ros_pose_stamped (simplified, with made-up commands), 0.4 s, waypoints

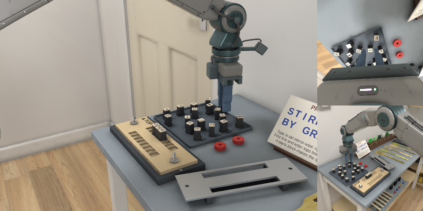R 724 43 63, -1 0 -100, -19 -98 0, 24. Base. Camera 283 -721 440, 30 87 -39, 94 -34 -5
pose: {position: {x: 0.7241, y: 0.0430, z: 0.0627}, orientation: {x: -0.996, y: 0.094, z: 0.004, w: 0.000}}
gripper: {position: 0.0244}
base: {forward: 0.0000, left: 0.0000, turn_left: 0.000}

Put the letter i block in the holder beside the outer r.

pose: {position: {x: 0.7231, y: 0.0428, z: 0.0339}, orientation: {x: -0.995, y: 0.096, z: 0.003, w: 0.000}}
